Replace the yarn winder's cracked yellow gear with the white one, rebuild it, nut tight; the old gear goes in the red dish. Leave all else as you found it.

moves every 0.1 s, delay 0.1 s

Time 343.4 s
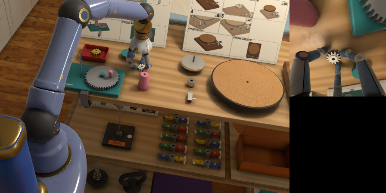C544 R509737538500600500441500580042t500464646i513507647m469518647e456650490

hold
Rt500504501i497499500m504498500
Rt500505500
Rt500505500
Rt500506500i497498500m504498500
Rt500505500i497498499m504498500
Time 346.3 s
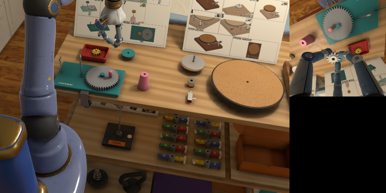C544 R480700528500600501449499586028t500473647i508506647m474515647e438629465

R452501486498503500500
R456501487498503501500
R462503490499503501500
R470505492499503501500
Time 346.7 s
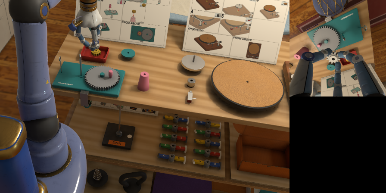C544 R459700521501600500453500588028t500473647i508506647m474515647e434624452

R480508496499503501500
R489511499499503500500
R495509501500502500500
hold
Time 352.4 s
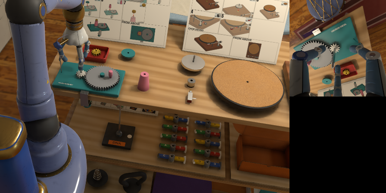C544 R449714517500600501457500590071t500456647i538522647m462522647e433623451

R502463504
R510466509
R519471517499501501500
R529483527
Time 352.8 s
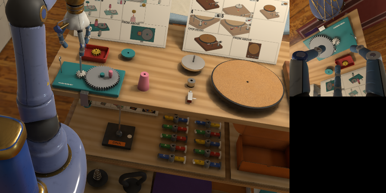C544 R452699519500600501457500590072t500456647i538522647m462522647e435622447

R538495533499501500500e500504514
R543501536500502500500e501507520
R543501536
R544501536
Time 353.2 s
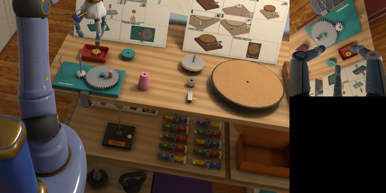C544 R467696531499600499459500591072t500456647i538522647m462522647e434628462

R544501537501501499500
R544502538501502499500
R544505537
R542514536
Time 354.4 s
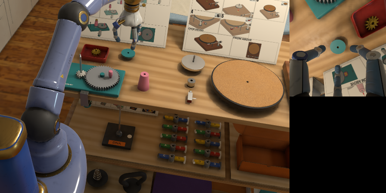C544 R498720557499600500463500593072t500456647i538522647m462522647e454657495

R502505504
hold
hold
hold
R502510504
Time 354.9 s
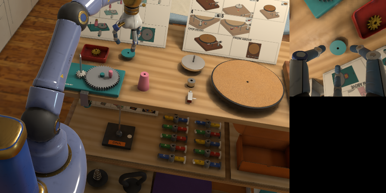C544 R498722557500600500463500593072t500456647i538522647m462522647e454657496

R502521504
R501526504e487484491
R501523504
R501517504
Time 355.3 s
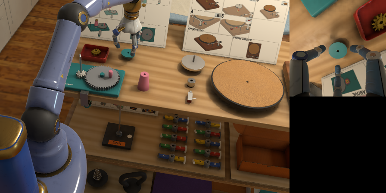C544 R498729557499600500463500593072t500456647i538522647m462522647e453659497

R502511503
R502506503
R502503503
hold
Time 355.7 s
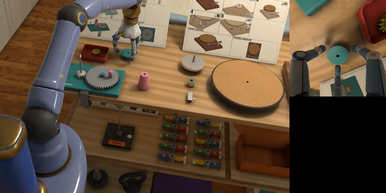C544 R498734557500600500463500593072t500456647i538522647m462522647e453660498

R502501504
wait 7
Rt500505500i496497500m505497500
hold
Rt500505500i495497500
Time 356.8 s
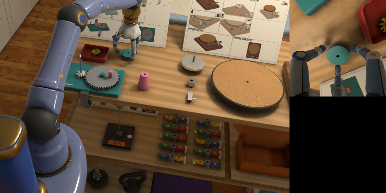C544 R498734557500600500463500593071t500457647i538522647m462522647e453660498

Rt500505500i495497500m505497500
Rt500505500i495497500m505497500
Rt500505500i495497500m505497500
Rt500501499i498499499m502499499
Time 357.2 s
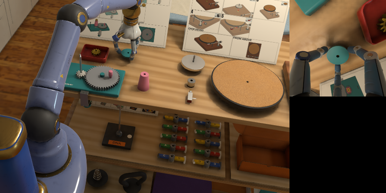C544 R498734557500600500463500593057t500463647i532518647m468518647e453660498

Rt500504499i494497498m507496498
Rt500508497i490494496m511494496
Rt500510498i488493497m513493496
R503496503i488494497m512493496
R503488504
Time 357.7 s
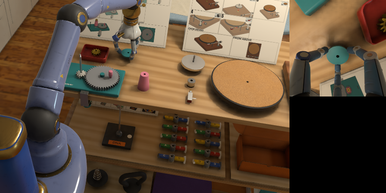C544 R498734557500600500463500593055t500464646i531518646m470517647e453660498

R502477504
R501466503i489493497
R498458500
R493453496
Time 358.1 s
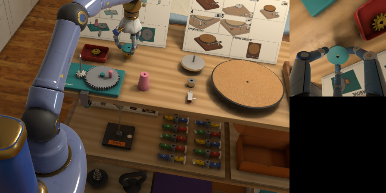C544 R498725557500600500463500593055t500465647i531518646m469517647e453658496

R485454491
R478459484
R471469477
R466478472499500500500e464449448
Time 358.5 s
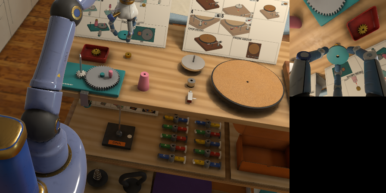C544 R492707552500600501463499593055t500465647i531518646m470517646e449648489

R463487469
R461495468
R461499468
R460500468
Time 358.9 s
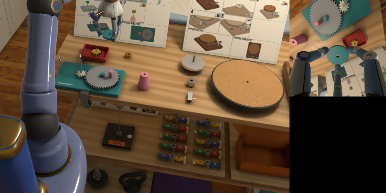C544 R477700538500600501463499593055t500465647i531518646m470517646e437634474

R462501469
R465501471
R469503476498500500500
R474507480
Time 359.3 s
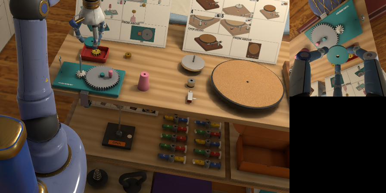C544 R462700525500600501463499593055t500465647i531518646m470517646e433625456

R482510487
R490512493
R496510499
R499507501
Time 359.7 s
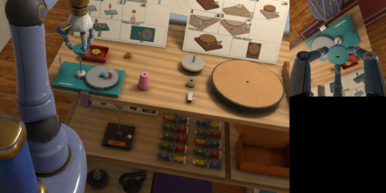C544 R454703517500600500463500593055t500465647i531518646m470517646e434623448

R500503502
R500502502
hold
hold
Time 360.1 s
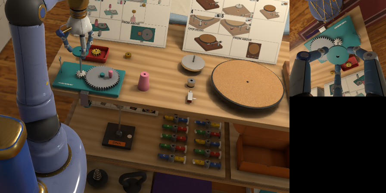C544 R453705517500600500463500593055t500465647i531518646m470517646e434623448

hold
hold
hold
R500500502
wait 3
R500501502
R500502502
R500504502
R500505502
R500505502
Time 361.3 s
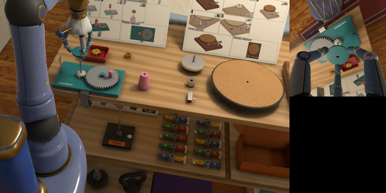C544 R453706517500600500463500593055t500465647i531518646m470517646e434623448

R500505502
R500505503
R500505503
hold
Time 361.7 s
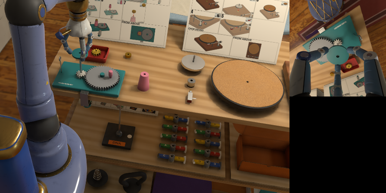C544 R453707517500600500463500593055t500465647i531517646m470517646e434623449

hold
hold
R501512502
R501524502
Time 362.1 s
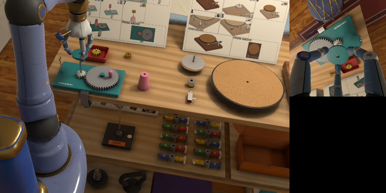C544 R453708517500600500463500593055t500465647i531518646m470517646e433623449

R501532502
R500534502
R500532502
R501527502
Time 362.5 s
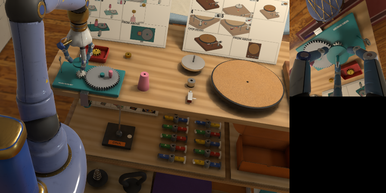C544 R453720517500600499463500593055t500464647i531517646m470517646e432624454

R501520501
R501514501
R501508502
hold
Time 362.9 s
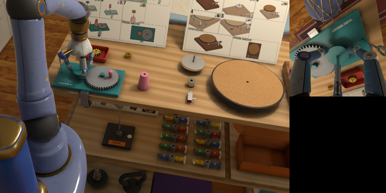C544 R453729517500600500463500593055t500465647i531518646m470517646e431626458

hold
R500500502t500507498i492495498m508495498
Rt500502499i497498499m503498499
R501500502t500499500i501500500m499500500
Rt500499500i501501500m499501500
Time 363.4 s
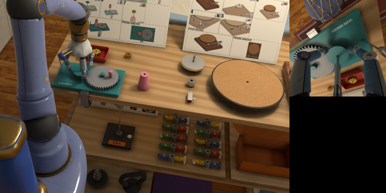C544 R453729517500600500463500593056t500464647i531518647m469518647e431626458

Rt500498500i502501500m499501500
Rt500498500i502501500m498501500
Rt500495500i505503500m495503500
Rt500497500i502501500m498501500
R501495502t500497500i503502500m497502500
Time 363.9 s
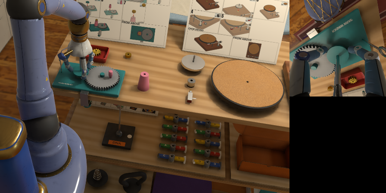C544 R453729517500600500463500593062t500461647i534520647m466519647e431626458

R501487502
R501478502
R501472503
R501468503
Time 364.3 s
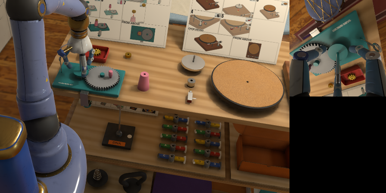C544 R453724517500600500463500593068t500458647i536521647m463521647e432625455

R501466502
R500466502
R500466503
R507467502
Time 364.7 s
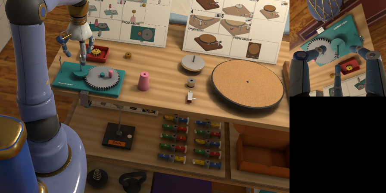C544 R453709517500600500463500593069t500458647i537521647m463521647e434623449

R517470500
R530479498
R542491497
R549499496
